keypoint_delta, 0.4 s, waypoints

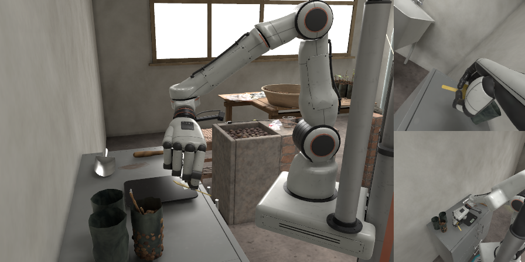R -19 391 723, -7 95 -31, 12 -30 -95, 0, tips 24 51 155, 27 78 157, 9 64 91, -14 60 82, -31 58 74. Camera 1297, 0 30 95, 100 1 0

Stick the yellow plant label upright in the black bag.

R503458498451482470460476465t500505498i501496498m500500498r500500499l500501498
